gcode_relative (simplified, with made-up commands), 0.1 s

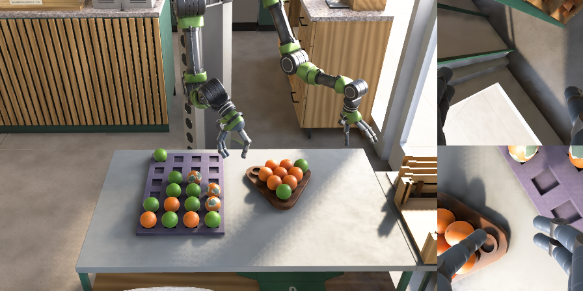R 577 -394 865, 34 -17 -92, -88 -40 -25, 54, tips 0 -37 145, 12 35 147, -12 35 147. L 687 221 704, 57 0 -82, -82 0 -57, 126, tips 0 75 145, 12 -74 147, -12 -74 147. Camera 1500 -1181 1781, -64 50 -59, 62 79 -1

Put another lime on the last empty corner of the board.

T1 G91 G1 X-19.7 Y-12.6 Z0.5 A-1.5 B0.1 C0.7 S55.1
